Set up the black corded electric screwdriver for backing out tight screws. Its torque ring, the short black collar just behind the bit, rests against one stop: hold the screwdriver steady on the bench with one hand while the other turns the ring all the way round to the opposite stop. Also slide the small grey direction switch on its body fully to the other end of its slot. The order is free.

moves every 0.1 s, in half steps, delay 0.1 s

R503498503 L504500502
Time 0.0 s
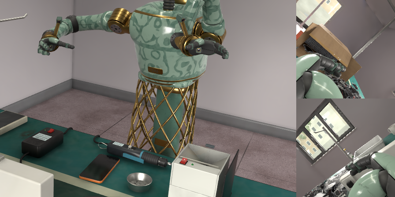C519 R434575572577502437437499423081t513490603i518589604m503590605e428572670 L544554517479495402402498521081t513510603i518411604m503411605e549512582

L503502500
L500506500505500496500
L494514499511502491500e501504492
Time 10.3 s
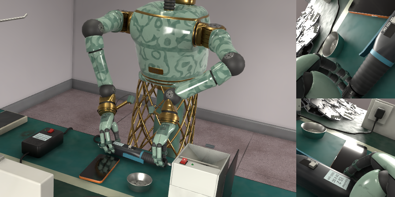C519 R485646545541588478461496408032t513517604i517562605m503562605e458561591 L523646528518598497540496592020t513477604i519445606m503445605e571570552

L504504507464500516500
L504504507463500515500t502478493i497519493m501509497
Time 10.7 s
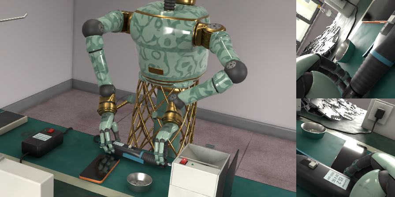C519 R485646545541588478461496408032t513517604i517562605m503562605e458561591 L524646529506595470539525589020t513478604i518445606m504445605e575576554

L504504507464500516500
L504506507463500515500
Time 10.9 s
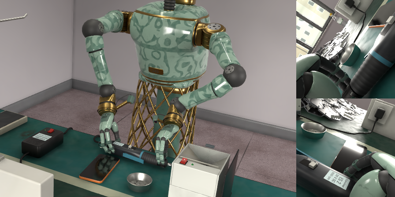C519 R485646545541588478461496408032t513517604i517562605m503562605e458561591 L524646529501591459537538585020t512478604i516445606m504446605e575580555

L502506506467500514500
L501504504475500510500e494532515
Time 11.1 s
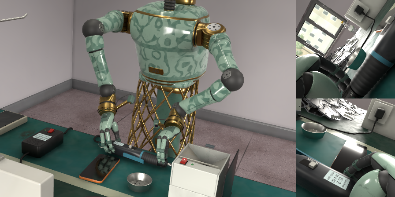C519 R485646545541588478461496408032t513517604i517562605m503562605e458561591 L524646529496584447534551579020t512478604i516446606m504446605e574584557

L501504504484500505500
hold
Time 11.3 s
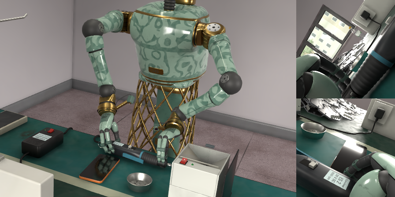C519 R485646545541588478461496408032t513517604i517562605m503562605e458561591 L524646529493580440532559574020t512478604i516445606m504446605e573587558

hold
hold
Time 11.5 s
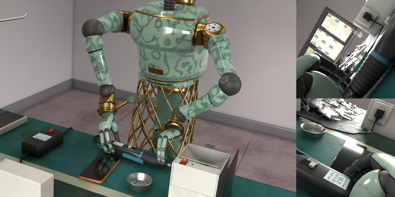C519 R485646545541588478461496408032t513517604i517562605m503562605e458561591 L524646529492579439532560573020t512478604i516445606m504445605e573588559

hold
L503502503t502488497i501509497m500504498
L503500503t499500500i500501500m500501500
L503498503t500502500i500499500m500499500
L501498504t500503500i499498500m500498500
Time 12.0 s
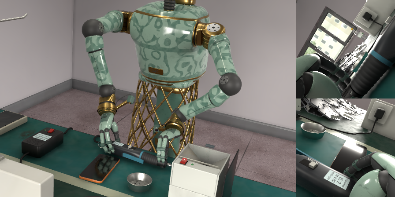C519 R485646545541588478461496408032t513517604i517562605m503562605e458561591 L524646529492579439532560573021t513478604i517444606m504444606e573588559

L503498503503500497500t500503500i499497500m500496500
L500498500509500495500t500506500i500492500m500493500
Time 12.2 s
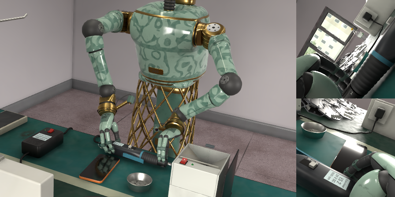C519 R485647545541588479461496408032t513517604i517562605m503562605e458561591 L524646530492579439532560573024t512480604i516443606m504443606e574588559

L497498497521498491500i501494499
L497496497530500486500t500503500
